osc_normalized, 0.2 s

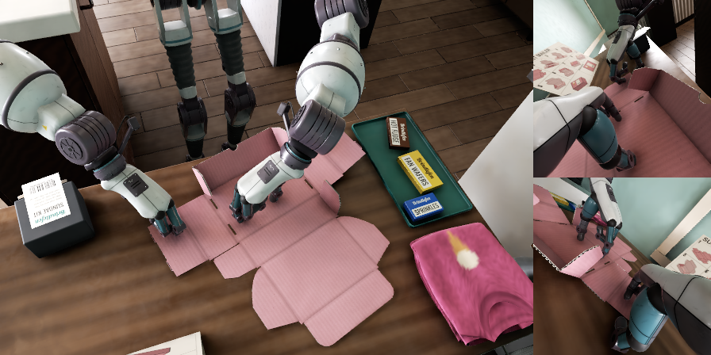R 641 -330 2, 13 5 -99, 90 41 14, 25, tips 24 27 133, 25 90 135, 9 54 92. L 695 -125 23, 1 0 -100, -19 98 0, 47, tips 23 -12 154, 21 -103 155, 9 -54 93. Base. Camera 1097 -327 835, -48 26 -84, 42 91 4

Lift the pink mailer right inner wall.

[0.041, 0.009, 0.005, -0.008, 0.026, 0.000, 0.58, 0.000, 0.000, 0.000, 0.000, 0.000, 0.000, 0.000, 0.000, 0.000, -0.001, -0.003, -0.008, 0.022, 0.008, -0.001, 0.46, 0.000, 0.000, 0.000, 0.000, 0.000, 0.000, 0.000, 0.000, 0.000, 0.000, 0.000, 0.000]
